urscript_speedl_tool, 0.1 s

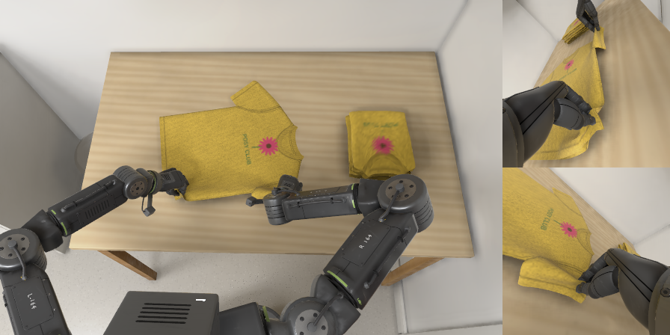R 54 1101 408, 1 100 3, 32 -3 95, 0, tips 13 30 105, 17 43 106, 4 42 106, -10 38 103, -23 39 92. L -252 1110 418, 0 100 0, -87 0 -50, 0, tips 12 -32 105, 17 -45 106, 5 -44 106, -11 -39 102, -23 -40 91. Base. Camera 1952, -3 91 41, 100 4 0

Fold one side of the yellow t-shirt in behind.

speedl(in_tool([0.004, 0.036, -0.117, -0.15, 0.01, -0.12]), a=5) # right
rq_move(255) # right
set_thumb([0.000, 0.000, 0.000]) # right
set_index([0.000, 0.000, 0.000]) # right
set_middle([0.000, 0.000, 0.000]) # right
set_ring([0.000, 0.000, 0.000]) # right
set_little([0.000, 0.000, 0.000]) # right
speedl(in_tool([0.012, -0.013, -0.094, 0.03, -0.01, -0.12]), a=5) # left
rq_move(255) # left
set_thumb([0.000, 0.000, 0.000]) # left
set_index([0.000, 0.000, 0.000]) # left
set_middle([0.000, 0.000, 0.000]) # left
set_ring([0.000, 0.000, 0.000]) # left
set_little([0.000, 0.000, 0.000]) # left
set_base([0.000, 0.000, 0.00])
